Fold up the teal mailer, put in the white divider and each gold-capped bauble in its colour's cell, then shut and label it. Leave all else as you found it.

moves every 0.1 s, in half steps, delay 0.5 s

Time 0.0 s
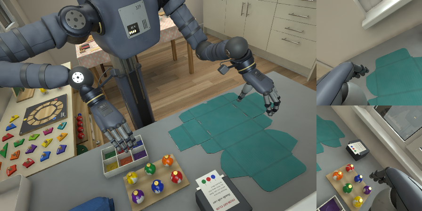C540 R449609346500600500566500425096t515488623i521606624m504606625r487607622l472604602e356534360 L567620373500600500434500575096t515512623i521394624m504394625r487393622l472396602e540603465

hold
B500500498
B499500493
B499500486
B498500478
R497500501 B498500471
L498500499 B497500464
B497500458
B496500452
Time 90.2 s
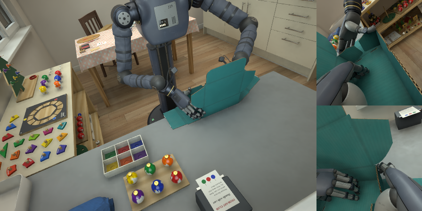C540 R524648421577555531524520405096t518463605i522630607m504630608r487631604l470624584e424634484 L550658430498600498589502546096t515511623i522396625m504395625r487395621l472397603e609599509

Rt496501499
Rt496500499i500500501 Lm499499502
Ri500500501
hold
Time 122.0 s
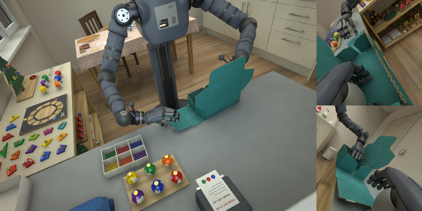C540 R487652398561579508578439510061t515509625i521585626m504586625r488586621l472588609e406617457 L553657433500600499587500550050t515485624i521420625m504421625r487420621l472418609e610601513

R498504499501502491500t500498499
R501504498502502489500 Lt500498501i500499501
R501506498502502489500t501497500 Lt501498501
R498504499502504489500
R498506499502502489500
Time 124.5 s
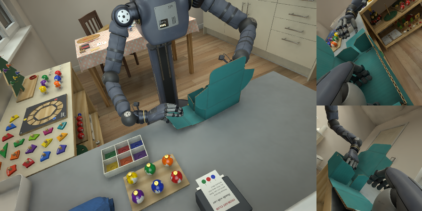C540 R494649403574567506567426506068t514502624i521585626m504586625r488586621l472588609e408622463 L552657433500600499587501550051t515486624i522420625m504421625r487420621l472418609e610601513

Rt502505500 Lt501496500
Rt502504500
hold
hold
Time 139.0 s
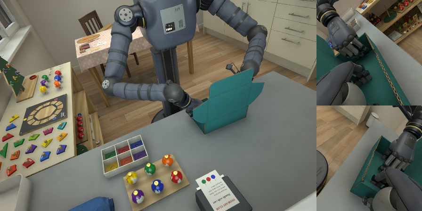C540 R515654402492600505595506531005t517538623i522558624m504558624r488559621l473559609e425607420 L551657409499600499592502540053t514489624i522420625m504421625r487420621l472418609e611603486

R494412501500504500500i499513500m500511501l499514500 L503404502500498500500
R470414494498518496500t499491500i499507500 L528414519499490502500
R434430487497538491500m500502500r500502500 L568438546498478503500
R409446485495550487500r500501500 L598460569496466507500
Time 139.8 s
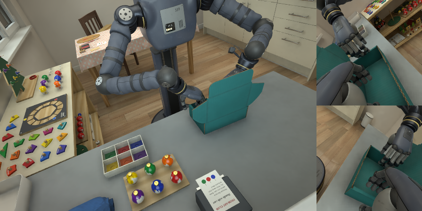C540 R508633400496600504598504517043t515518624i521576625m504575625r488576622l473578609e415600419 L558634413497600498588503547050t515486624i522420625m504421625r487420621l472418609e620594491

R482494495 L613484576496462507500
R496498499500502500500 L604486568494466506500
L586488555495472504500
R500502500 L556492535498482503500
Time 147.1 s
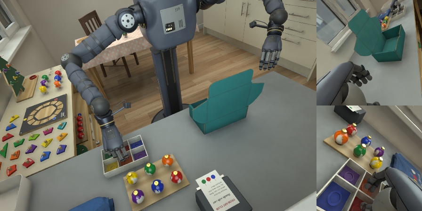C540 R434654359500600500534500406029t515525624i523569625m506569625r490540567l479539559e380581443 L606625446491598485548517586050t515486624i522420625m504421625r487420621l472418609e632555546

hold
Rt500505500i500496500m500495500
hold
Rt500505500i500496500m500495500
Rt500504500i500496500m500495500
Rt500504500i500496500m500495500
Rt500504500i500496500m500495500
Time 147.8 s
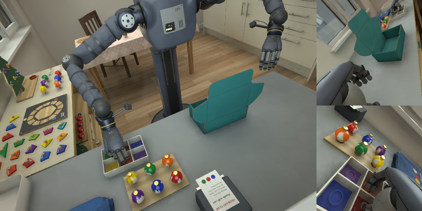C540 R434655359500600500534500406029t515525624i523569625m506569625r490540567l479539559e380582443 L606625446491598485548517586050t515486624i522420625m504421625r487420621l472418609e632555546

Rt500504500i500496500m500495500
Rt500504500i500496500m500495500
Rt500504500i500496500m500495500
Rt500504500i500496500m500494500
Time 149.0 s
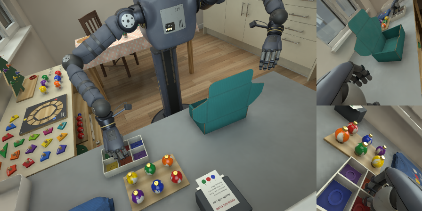C540 R434655359500600500534500406001t515537625i524553626m507553626r490540567l479539559e380582443 L607625446491598485548517586050t515486624i522420625m504421625r487420621l472418609e632555546

R500500500500502500500m499489494r500500497l501501498
Rr500500497l501501498
Rr500500497l500500498
hold
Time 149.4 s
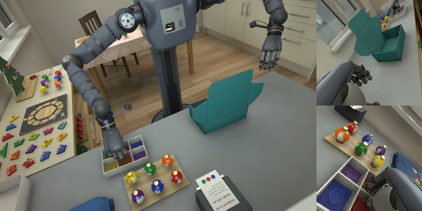C540 R434655359500600500534500406000t515539624i523553625m506552626r490540564l479539557e380582443 L606625446491598485548517586050t515486624i522420625m504421625r487420621l472418609e632555546

Rr500501497l500500498
hold
hold
Rr499501499l500501499
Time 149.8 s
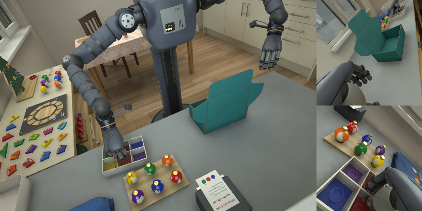C540 R434655359500600500533500406000t515539624i523553625m506551625r490540560l479540554e380582443 L606625446491598485548517586050t515486624i522420625m504421625r487420621l472418609e632555546

R500486500
R500464500
R500436500t501519492r500502499l500501499
R499412502
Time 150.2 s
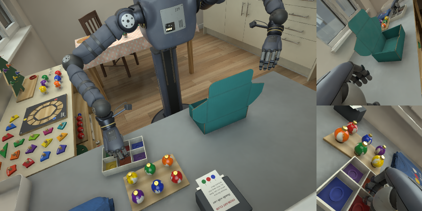C540 R434655359500600500533500406000t515539624i523553625m506551625r490541557l479540552e380582443 L606625446491598485548517586050t515486624i522420625m504421625r487420621l472418609e632555546

R510400509
R530400520500500500500
R559422537498500499500
R592458557
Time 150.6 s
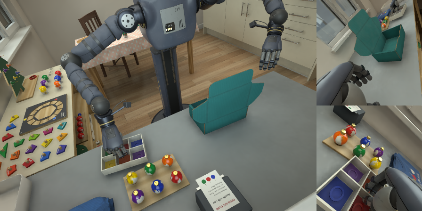C540 R434648359500600500533500406000t515539624i523553625m506551625r490542556l478541551e378577443 L606625446491599485548517586050t515486624i522420625m504421625r487420621l472418609e632555546

R613484572497500498500
R620494576496500499500
R619496573496500499500e553596468
R622498570
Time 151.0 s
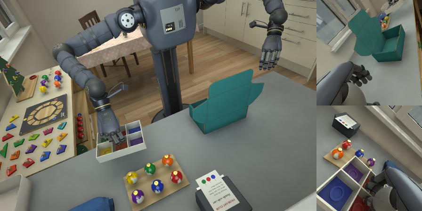C540 R441628363500600499533499406000t515540624i523553625m506551625r490543556l478542551e376567443 L606625446491598485548517586050t515486624i522420625m504421625r487420621l472418609e632555546

R622498563498500499500
R623502554498500499500i499493497m499488493
R620504544
R618504539498498499500
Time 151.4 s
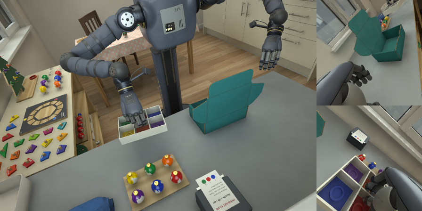C540 R465626379501600496533496406000t515540624i523553625m506551625r490543556l478542551e383584438 L606625446491599485548517586050t515486624i522420625m504421625r487420621l472418609e632555546

R618504536
R619504534e627538472
R619506534t500519493i498491497m503489494e628526478
R619506534e624520487
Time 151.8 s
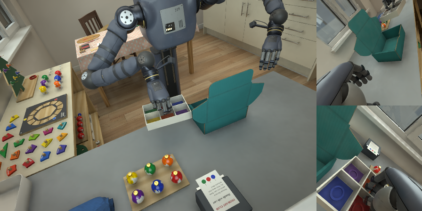C540 R491626390502600494533494406000t515539624i524554625m502550625r490543556l478542551e406605429 L607625446491599485548517586050t515486624i522420625m504421625r487420621l472418609e632555547

R610510531498500499500e612514498
R595516523e590510505
R576522515t498519492m500490494e569506508
R557524509
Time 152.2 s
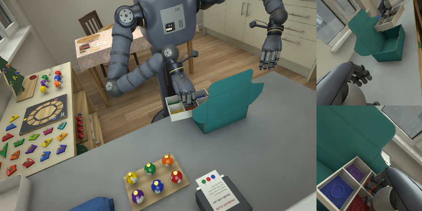C540 R517627397502600494533493406000t515539624i524554625m503550625r490543556l478542551e433614423 L607625446491599485548517586050t515486624i522420625m504421625r487420621l472418609e632555547

R535518505
R516508501
hold
hold
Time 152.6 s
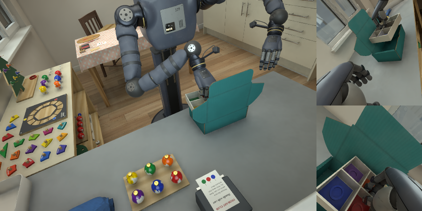C540 R537630403502600493533493406000t516539624i524553625m505550625r490543556l478542551e454616424 L607625446491598485548517586050t515486624i522420625m504421625r487420621l472418609e632555547

R500502500500496500500
R503504499499492502500
R506504499501492503500
R506502499501492503500
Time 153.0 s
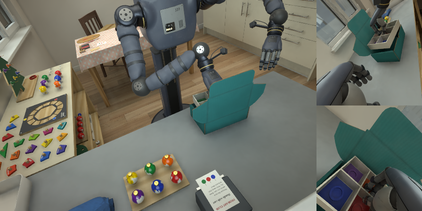C540 R542632403502600493533493406000t515539624i524553625m505551625r490543556l478542551e458616425 L607625446491598485548517586050t515486624i522420625m504421625r487420621l472418609e632555546

R504502498498490503500
R503502499498492503500
hold
R500500500500498500500
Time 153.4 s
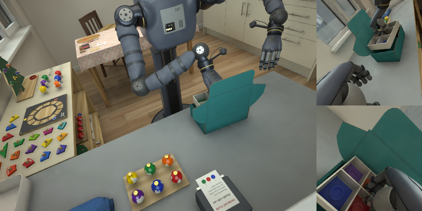C540 R543633403501600493537493408000t515539624i524553625m505551625r490543556l478542551e457616424 L607625446491598485548517586050t515486624i522420625m504421625r487420621l472418609e632555546

hold
hold
R500518500
R503538499501498498500
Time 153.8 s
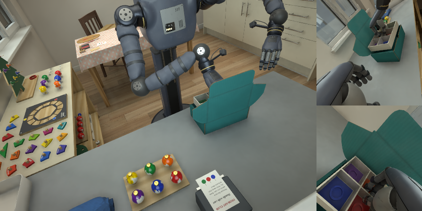C540 R544634403500600492542493410000t515539624i524553625m505551625r490543556l478542551e457615424 L607625446491598485548517586050t515486624i522420625m504421625r487420621l472418609e632555546

R501554498
R501560498503500499500
R501564498504500501500e488510511
R501560498
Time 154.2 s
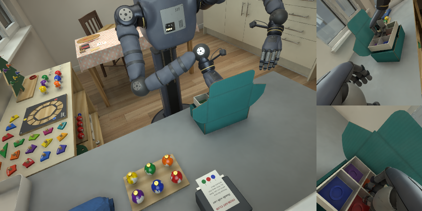C540 R544635403500600492543493410000t515539624i524553625m505551625r490543556l478542551e457616424 L607625446491598485548517586050t515486624i522420625m504421625r487420621l472418609e632555546

R501542496502500501500
R502524494502500501500
R501510496
Rt497519492i497491496m500489493
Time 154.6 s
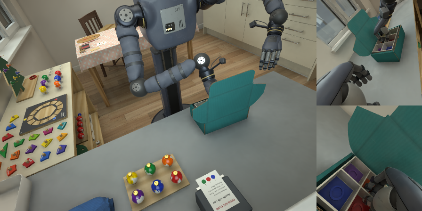C540 R544647403500600494543495410000t515539624i524553625m505551625r490543556l478542551e454619427 L606625446491598485548517586050t515486624i522420625m504421625r487420621l472418609e632555546

hold
hold
R498498499i499492497m499490495
hold
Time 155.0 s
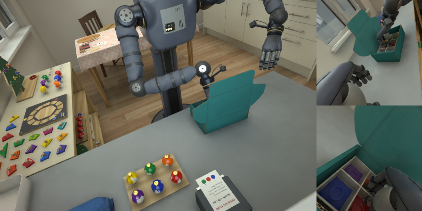C540 R544654402499600495544496410000t515539624i524553625m505551625r490543556l478542551e453620428 L607625446491598485548517586050t515486624i522420625m504421625r487420621l472418609e632555546

hold
R498500499
hold
hold
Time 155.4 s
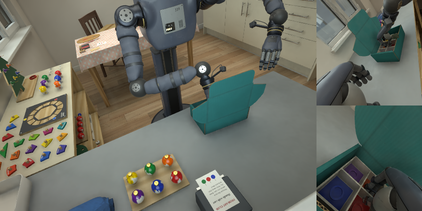C540 R544654402499600495543496410000t515539624i523553625m507550625r490543556l478542551e453620428 L607625446491598485548517586050t515486624i522420625m504421625r487420621l472418609e632555546

Rt498514494i498494497m498493496
Rt499505498i499498499m499498499
Rt500499500i500501500m500501500
Rt500498500i501502500m501502500
Rt500497500i500503500m501503500
Rt500496500i500504500m501504500
Rt500489500i500512501m500514500r500498504l500498504
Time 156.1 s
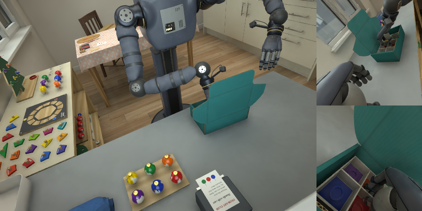C540 R544654401499600495543496410000t515538624i523554625m507551625r490543556l478542551e453620428 L607625446491598485548517586050t515486624i522420625m504421625r487420621l472418609e632555546

Rt500488500i500513501m499516500r500499503l500499503
Ri500510500r500498506l501498506
Rt500496500m499505500r500500504l501500503
Rr500500504l500500503
Rr500500502l500500502
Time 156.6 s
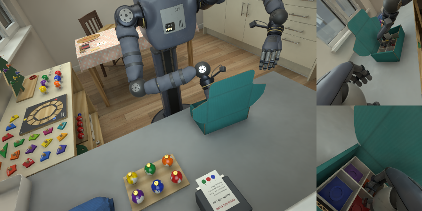C540 R544654401499600495543496410008t515534624i524558625m508556625r490543556l478542551e453620428 L607625446491598485548517586050t515486624i522420625m504421625r487420621l472418609e632555546

Rr500500502
Rr500500502
R500496500l501500501
R500478500r500499501
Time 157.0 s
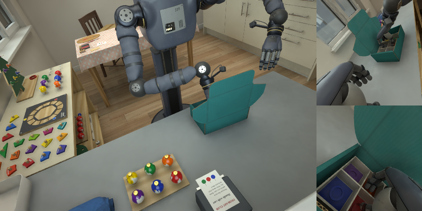C540 R544654401499600495543496410032t515523624i524570625m507570625r490541562l478540557e453620428 L607625446491598485548517586050t515486624i522420625m504421625r487420621l472418609e632555546

R500454500r500499501
R500426500
R494406498
R463404490500504500500e488472468
R424418480498508499500
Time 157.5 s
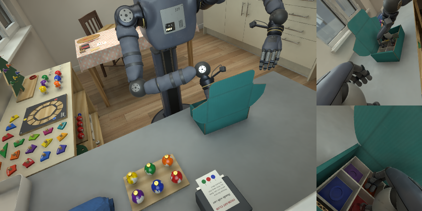C540 R544653401499600495543496410032t515523624i524570625m507570625r490541565l479540559e453619428 L607625446491598485548517586050t515486624i522420625m504421625r487420621l472418609e632555546

R381448468498512499500
R354476462498516499500
R344492460498518499500e356482514
R347494455497518498500
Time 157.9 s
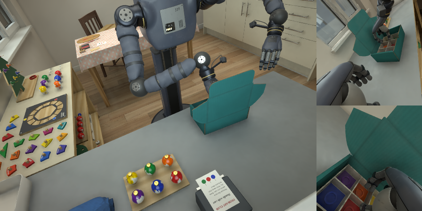C540 R543637401500600495543496410032t515523624i524570625m507570625r490540566l479540559e454615423 L607625446491598485548517586050t515486624i522420625m504421625r487420621l472418609e632555546

R366498431496520499500
R387504402496522499500
R421512374497524498500
R449518357495526497500
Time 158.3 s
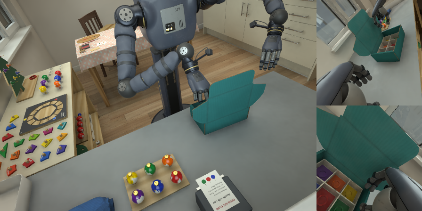C540 R517627394501600494534494406032t515523624i524570625m507570625r490540566l479540559e430612423 L606625446491598485548517586050t515486624i522420625m504421625r487420621l472418609e632555546

R466528364496522499500e516490480
R470536383496514499500
R476538414
R482532444498502499500
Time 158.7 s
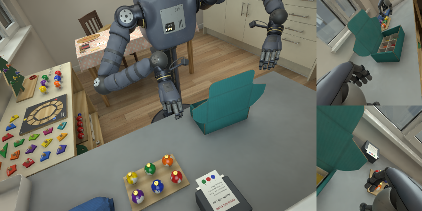C540 R490627377501600491520491402032t515523624i524570625m507570625r490540566l479540559e410605426 L606625446491598485548517586050t515486624i522420625m504421625r487420621l472418609e632555546

R492518473
hold
R503500499
hold
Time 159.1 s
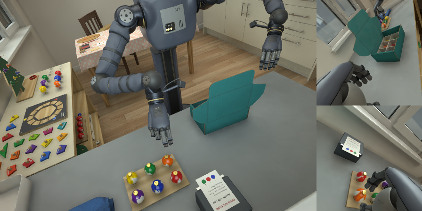C540 R482634350501599489506489401032t515523624i524570625m507570625r490540566l479540559e413603423 L607625446491598485548517586050t515486624i522420625m504421625r487420621l472418609e632555547

hold
hold
hold
R503500499
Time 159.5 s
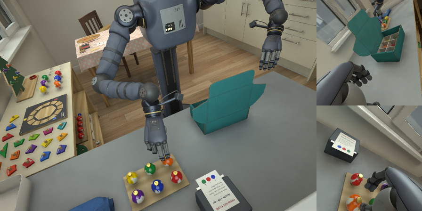C540 R480637345501599489506488401032t515523624i524570625m507570625r490540566l479540559e413604423 L607625446491598485548517586050t515486624i522420625m504421625r487420621l472418609e632555546

hold
hold
hold
R499514502t500506500i500495500m500495500
R499530502
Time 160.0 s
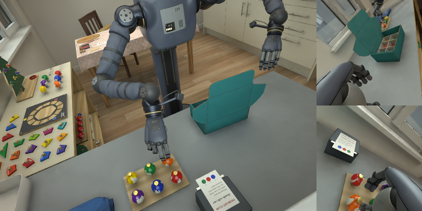C540 R481637345501599488506488401032t515523624i524570625m507570625r490540566l479540559e414604423 L606625446491598485548517586050t515486624i522420625m504421625r487420621l472418609e632555546

R499540502t500505500i500495500m500495500
R500538500t500505500i500495500m500495500
R500524500t500504500i500495500m500495500
Rt500504500i500495500m500495500
Rt500505500i500495500m500495500
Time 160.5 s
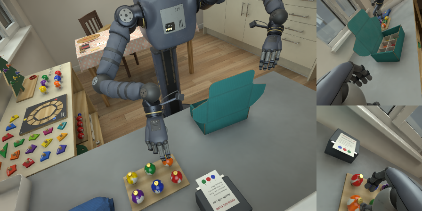C540 R481639345501599488506488401026t515526625i524567625m507568625r490540566l479540559e414605423 L607625446491598485548517586050t515486624i522420625m504421625r487420621l472418609e632555546

Rt500505500i500495500m500494500
Rt500504500i500494500m500497500
Rt500505498i499498499m499498499
R500502500t501511496i499498498m499497497r500500498l500500499
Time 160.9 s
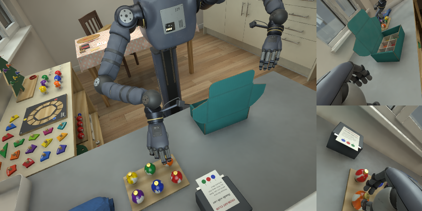C540 R481645345501599488506488401014t515532625i524561625m507561625r490540566l479540559e414606425 L606625446491598485548517586050t515486624i522420625m504421625r487420621l472418609e632555546

Rt502516495i499496498m499495497r500500497l500500497
Rt501514495i499494498m500494497r500500497
R500496500t501513496r500500497l501500498
R500478500r500500497l501501498
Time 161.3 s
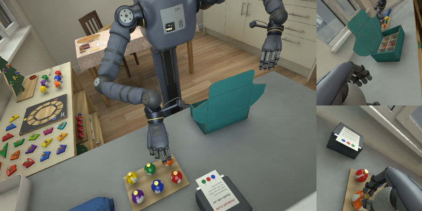C540 R481645345501599488506488401009t515532626i524557626m507557626r490540566l479540559e414606425 L607625446491598485548517586050t515486624i522420625m504421625r487420621l472418609e632555546

R500452500r500500497l501501498
R501422503
R504404515499498502500r500500497l500500498e490470479
R515416556496494499500e480478494
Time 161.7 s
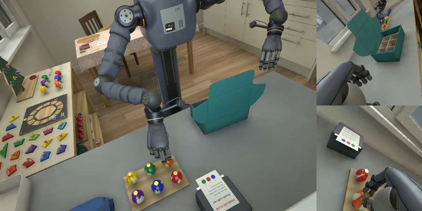C540 R481645345501599488506488401007t515535624i524558625m506558625r490540563l479540556e414606425 L607625446491598485548517586050t515486624i522420625m504421625r487420621l472418609e632555546

R528442601493488500500r500501497l500500498e471494514
R538472634491484499500e471510529
R546494647489482498500
R567506637489482498500r499501499l500501499
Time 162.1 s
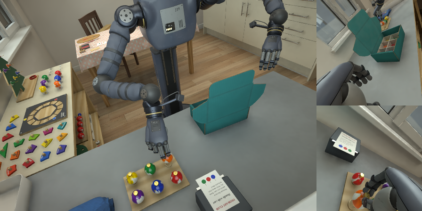C540 R481633346501599488506488401007t515535624i524557625m507558625r490540560l479541554e413602422 L606625446491598485548517586050t515486624i522420625m504421625r487420621l472418609e632555546

R592506618491484499500
R619506585496488499500
R637504558496490499500r500502499e633544479
R643504541497492501500e642530480
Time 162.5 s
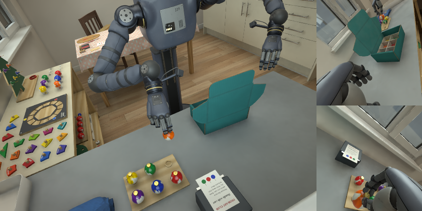C540 R487622368503598482515482403007t515535624i524557625m507558625r490541557l479541552e408603426 L606625446491598485548517586050t515486624i522420625m504421625r487420621l472418609e632555546

R642504536498494499500e640518489
R635508533497494498500e626510498
R615514529497494498500e604506507
R573530520498496499500e559508513
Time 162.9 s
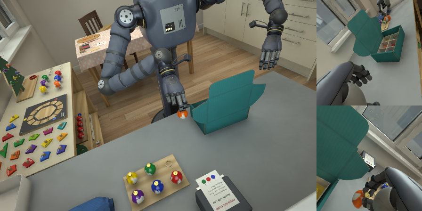C540 R508623389506597476524476406007t515535624i524557625m507558625r490542556l478542551e428614425 L606625446491599485548517586050t515486624i522420625m504421625r487420621l472418609e632555546

R532542510
R506532502
hold
hold
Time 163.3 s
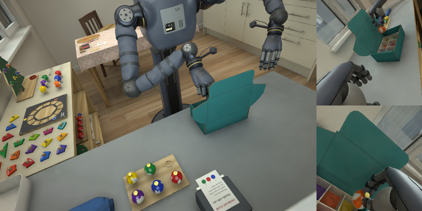C540 R538624397508596474529473408007t515535624i524557625m507558625r490543556l478542551e455617424 L607625446491599485548517586050t515486624i522420625m504421625r487420621l472418609e632555546

hold
R500524493
R500548486
R500560486
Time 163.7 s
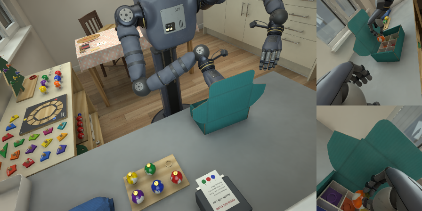C540 R545630399508596474530473409007t515535624i524557625m507558625r490543556l478542551e457618427 L606625446491599485548517586050t515486624i522420625m504421625r487420621l472418609e632555547

R499558490498498499500
R499546497
R500530500e493502503
R500514500
